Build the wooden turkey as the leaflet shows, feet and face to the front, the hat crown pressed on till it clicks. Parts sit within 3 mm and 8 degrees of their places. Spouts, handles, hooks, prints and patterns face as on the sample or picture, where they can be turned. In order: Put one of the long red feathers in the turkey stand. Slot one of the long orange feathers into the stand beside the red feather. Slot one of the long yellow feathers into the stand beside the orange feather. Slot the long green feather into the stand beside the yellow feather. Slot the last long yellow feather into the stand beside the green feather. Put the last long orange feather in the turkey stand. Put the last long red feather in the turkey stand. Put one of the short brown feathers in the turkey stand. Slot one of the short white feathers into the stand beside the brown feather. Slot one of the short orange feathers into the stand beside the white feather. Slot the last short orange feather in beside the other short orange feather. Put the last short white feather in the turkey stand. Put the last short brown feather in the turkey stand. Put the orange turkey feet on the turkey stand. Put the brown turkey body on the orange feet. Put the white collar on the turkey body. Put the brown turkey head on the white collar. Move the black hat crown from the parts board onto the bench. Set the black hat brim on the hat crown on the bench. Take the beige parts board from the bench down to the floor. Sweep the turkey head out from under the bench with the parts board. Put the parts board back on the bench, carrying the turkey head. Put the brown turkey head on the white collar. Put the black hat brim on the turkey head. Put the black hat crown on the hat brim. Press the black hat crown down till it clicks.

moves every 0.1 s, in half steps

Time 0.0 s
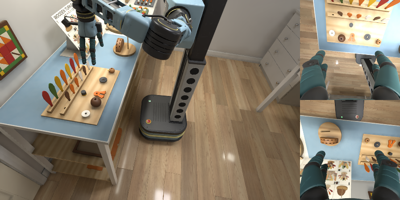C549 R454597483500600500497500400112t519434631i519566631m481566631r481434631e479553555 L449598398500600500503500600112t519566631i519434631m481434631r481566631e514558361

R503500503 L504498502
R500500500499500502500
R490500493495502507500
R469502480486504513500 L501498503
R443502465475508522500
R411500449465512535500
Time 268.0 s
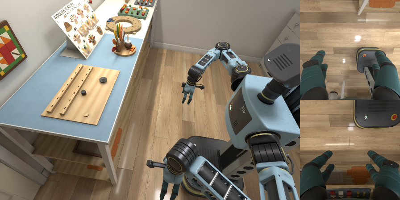C549 R580704441500600500486500401081t519451631i519549631m481549631r481452631e633641495 L532660295500600500514500599112t519566631i519434631m481434631r481566631e593618250

R502554501e500556500 L502554501e499554502
R502558501e498558499 L500556500e499558502
R502560501e498560499 L500560500e497560501
R500558500e498560499 L500558500e497558501
R500554500e498556499 L503552499e499554502
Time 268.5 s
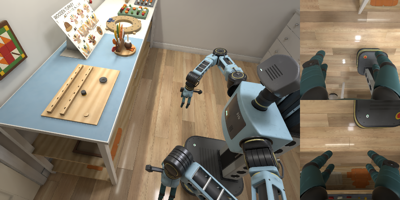C549 R580715441500600500486500401081t519451631i519549631m481549631r481452631e634653495 L532672295500600500514500599112t519566631i519434631m481434631r481566631e593630251

R500544500e500556500 L503544499e499552502
R503534499e500546500 L503534499e499542502
R503522499e500532500 L502522501e499530502
L502512501
R502506501
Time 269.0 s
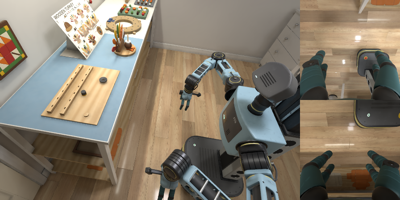C549 R580722441500600500486500401081t519451631i519549631m481549631r481452631e634661495 L532678295500600500514500599112t519566631i519434631m481434631r481566631e593637251

hold
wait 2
R500502500
R500506500 L502504501
R500512500e498514499 L502512501e500512500
R502522501e500524500 L502522501e500522500
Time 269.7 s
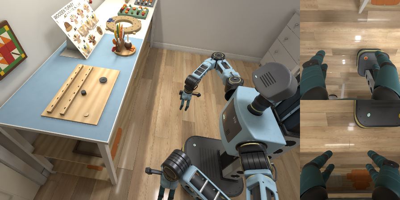C549 R580723441500600500486500401081t519451631i519549631m481549631r481452631e634661495 L532679295500600500514500599112t519566631i519434631m481434631r481566631e593638251

R502532501e500536500 L501532498e499534502
R502542501e500544500 L501542498e499544502
R500552500e498554499 L501552498e499554502
R500560500e498562499 L502560501e498562499
R501570498e498562499 L502568501e498564499
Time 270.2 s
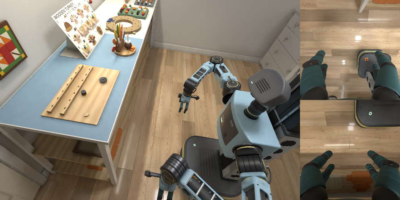C549 R580731441500600500486500401081t519451631i519549631m481549631r481452631e634670495 L532688295500600500514500599112t519566631i519434631m481434631r481566631e593647251

R503570499e498562499 L502568501e499562497
R503562499e498556499 L502562501e500556500
R502558501e500556500 L502558501e500556500
R500558500e500558500 L502558501e500558500
R500560500e500558500 L501560498e500558500
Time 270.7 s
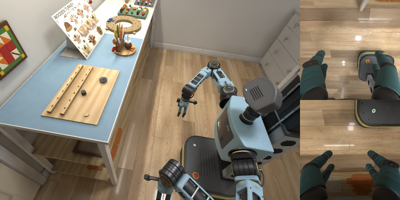C549 R580743441500600500486500401081t519451631i519549631m481549631r481452631e633681495 L532699295500600500514500599112t519566631i519434631m481434631r481566631e593658251

R500556500e498558499 L501556498e500556500
R502554501e500556500 L501554498e500554500
R502552501e500554500 L502552501e499554502
R503556499e500556500 L502554501e499556502
R501558498e498560499 L502558501e499560502
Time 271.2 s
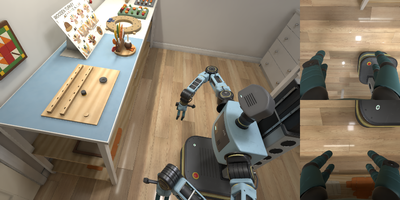C549 R580755441500600500486500401081t519451631i519549631m481549631r481452631e633692495 L532711295500600500514500599112t519566631i519434631m481434631r481566631e593669251

R500562500e498564499 L502562501e497562501
R500560500e498562499 L500560500e498560499
R502554501e500556500 L500554500e498554499
R502548501e500550500 L502546501e500550500
R500550500e500550500 L502550501e500552500
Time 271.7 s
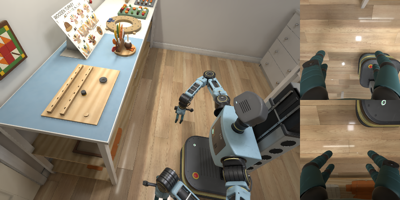C549 R580766441500600500486500401081t519451631i519549631m481549631r481452631e633704495 L532722295500600500514500599112t519566631i519434631m481434631r481566631e593680251

R500552500e498552499 L502552501e500552500
R500552500e498552499 L501554498e500552500
R502552501e500552500 L501552498e500552500
R502550501e500552500 L503550499e499552502
R500556500e500556500 L502554501e499556502
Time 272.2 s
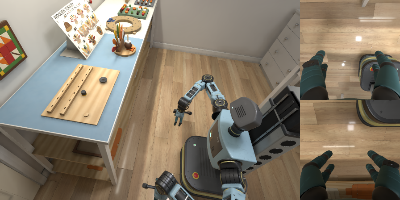C549 R580776441500600500486500401081t519451631i519549631m481549631r481452631e634714495 L532733295500600500514500599112t519566631i519434631m481434631r481566631e593691250

R500556500e498560499 L502556501e499558502
R500562500e498562499 L500562500e497562501
R503558499e500560500 L500558500e497560501
R503558499e500558500 L500556500e500558500
R500558500e500560500 L502556501e500558500
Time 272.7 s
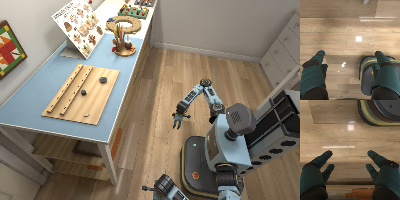C549 R580787441500600500486500401081t519451631i519549631m481549631r481452631e633725495 L532743295500600500514500599112t519566631i519434631m481434631r481566631e593702251

R500556500e500560500 L502556501e500558500
R500556500e498558499 L502556501e500558500
R500552500e500556500 L500552500e499556502
R500546500e500556500 L501546498e499554502
R500536500e500548500 L501536498e499544502
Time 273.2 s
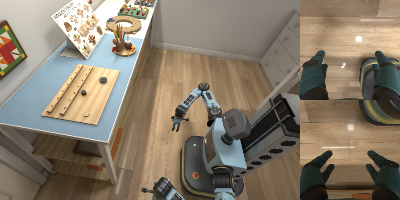C549 R580799441500600500486500401081t519451631i519549631m481549631r481452631e633737495 L532755295500600500514500599112t519566631i519434631m481434631r481566631e593713251

R502526501e500534500 L502526501e499530502
R502516501 L502516501
hold
hold
hold
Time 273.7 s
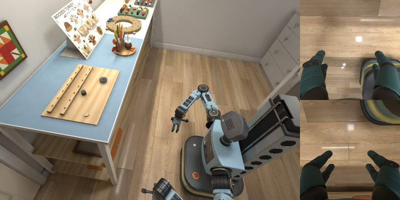C549 R580802441500600500486500401081t519451631i519549631m481549631r481452631e634741495 L533758295500600500514500599112t519566631i519434631m481434631r481566631e593717251

hold
hold
Re501508498
Re502518496
hold
Re503526497
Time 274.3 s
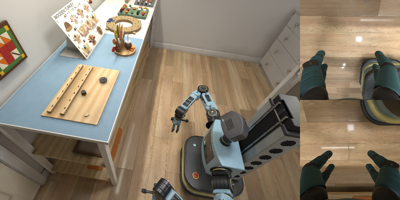C549 R580802441500600500486500401081t519451631i519549631m481549631r481452631e634743495 L533758295500600500514500599112t519566631i519434631m481434631r481566631e593717251

Re503528497
Re502534494
Re504536495
Re505542493
Re505552489
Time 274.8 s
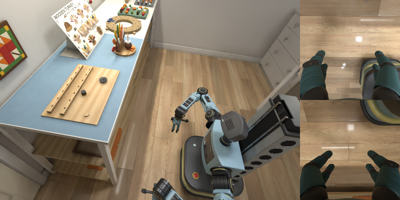C549 R580802441500600500486500401081t519451631i519549631m481549631r481452631e635749494 L533758295500600500514500599112t519566631i519434631m481434631r481566631e593717251

Re506564485 L500498500
R500500500e507578479
Re507598468
Re506612455
R498504504501500503500e510608450
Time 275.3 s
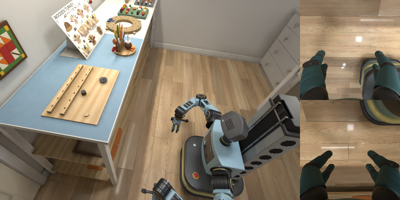C549 R580802441500600499487499401081t519451631i519549631m481549631r481452631e636764490 L532758295500600500514500599112t519566631i519434631m481434631r481566631e593717251

R491514516503500512500
R481524529505500524500
R469534541507500535500
R459540550505498544500
R455544555506498548500
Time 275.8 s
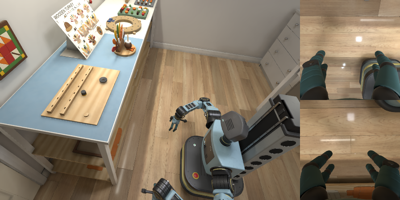C549 R574808447482598501487499401081t519451631i519549631m481549631r481452631e645770487 L532758295500600500514500599112t519566631i519434631m481434631r481566631e593717251

R454546557507496551500
R456546557509498551500
R455546559509498551500
R455546559509498551500
R455546561509498551500
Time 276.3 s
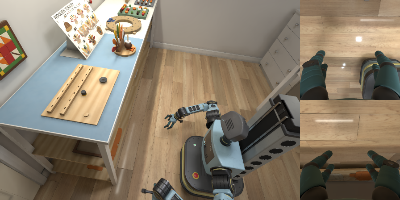C549 R565817458451587505489499401081t519451631i519549631m481549631r481452631e663773481 L532758295500600500514500599112t519566631i519434631m481434631r481566631e593717251

R455548559509498551500
R454548557507498551500e545524456
R454548557507498551500e533526458
R454548557507498551500e521536455
R455548555506498552500e510544450
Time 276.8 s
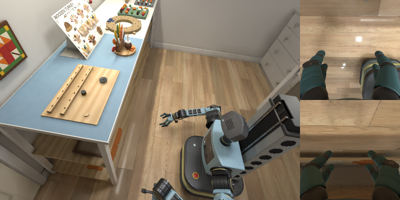C549 R555826470426566507490500401081t519451631i519549631m481549631r481452631e671777472 L532758295500600500514500599112t519566631i519434631m481434631r481566631e593717251

R453550554506498552500e495552450
R451550553504498552500e480550459
R451548553505498550500e466540479
R456544549505500545500
R462534543503500538500
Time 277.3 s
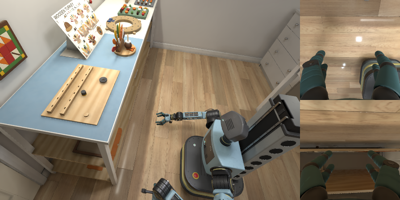C549 R546835481408539508492500400081t519451631i519549631m481549631r481452631e668785466 L532758295500600500514500599112t519566631i519434631m481434631r481566631e593717251

R477522529502500527500
hold
R495502507
hold
hold
hold
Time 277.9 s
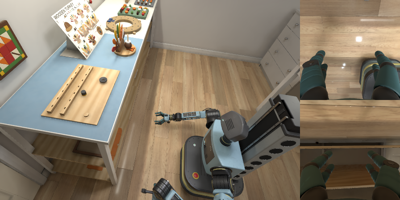C549 R543837484405531508492500400081t519451631i519549631m481549631r481452631e663786469 L532758295500600500514500599112t519566631i519434631m481434631r481566631e593717251

hold
hold
R498498499
R496498498
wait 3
R487488490501498492500t500506500i500493500m500492500r500507500 L514500497
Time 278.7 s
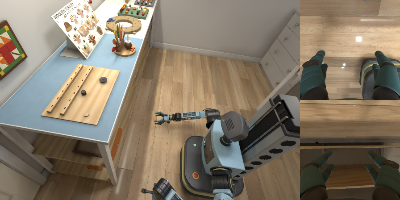C549 R543837483405531508492500400081t519451631i519549631m481548631r481452631e663786469 L532758295500600500514500599112t519566631i519434631m481434631r481566631e593717251

R473474482500496485500t500511500i500489500m500488500r500512500 L528500496
R456458471498492473500t500511500i500489500m500488500r500512500 L542498494
R444446463499488467500t500511500i500489500m500488500r500512500e460506513 L551498493
R437440458499486461500t500503500i500494500m500494500r500506500e441504521 L558498492
R434438455500486459500t500514497i500478495m500477495r500522495e425500529 L562500492
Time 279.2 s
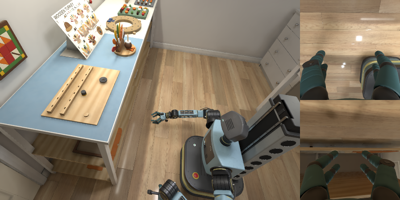C549 R533829477413549502498500400052t519465631i519534631m481533631r481467631e658787470 L541758294500600500514500599112t519566631i519434631m481434631r481566631e598722247

R434436455501486457500t500504499i500494499m500494499r500506499 L560500491
R435438457500486459500t500517496i500478494m500478494r500522494 L555500493
R446444464500488463500t500497501i500506502m500508502r500492502 L549498492
R456454471502490470500 L542498494
R473470482501494481500 L529500497
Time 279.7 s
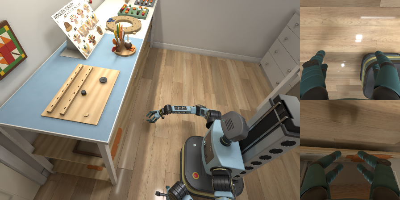C549 R523819469427569496506500400040t519471631i519527631m481527631r481473631e640785476 L551758292500600500514500599112t519566631i519434631m481434631r481566631e604729244

Ri500506501
R495494496
hold
Rm500501500
hold
B501499500
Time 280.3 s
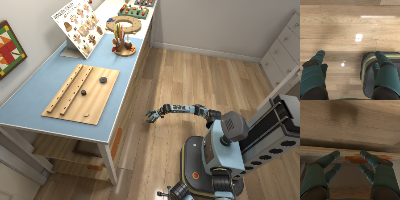C549 R521818469429571495507500400045t519469631i519531631m481531631r481469631e636785476 L552759292500600500514500599112t519566631i519434631m481434631r481566631e605730244

B505494500
B513485500
B523474500
B531464500
B536457500
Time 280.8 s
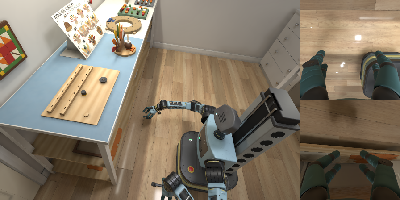C549 R514818479429571496507501400045t519469631i519531631m481531631r481469631e629785487 L545759303500600500514500599112t519566631i519434631m481434631r481566631e597730255

B539453499
B540452499
B539454500
L503498499 B534460500
B527468500
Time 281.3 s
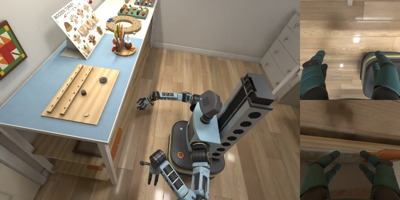C549 R498818506429571495507500400045t519469631i519531631m481531631r481469631e613785514 L528758330500600500514500599112t519566631i519434631m481434631r481566631e581730281

B519478500
B510489500
L501500498
hold
hold
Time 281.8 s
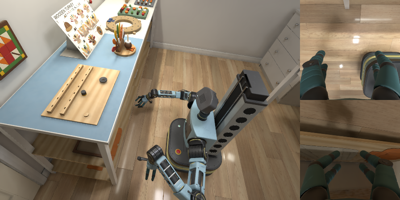C549 R494818512429570496507500400045t519469631i519531631m481531631r481469631e609785520 L524758336500600500514500599112t519566631i519434631m481434631r481566631e577730288

hold
hold
hold
R483506499
R463514500
R444522500
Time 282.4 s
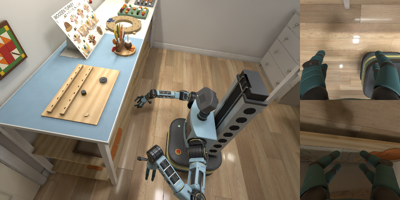C549 R491819512429571495507500400045t519469631i519531631m481531631r481469631e607785519 L524758336500600500514500599112t519566631i519434631m481434631r481566631e577730287

R433526500
R426528499
R425530499
R425530499
R423530498
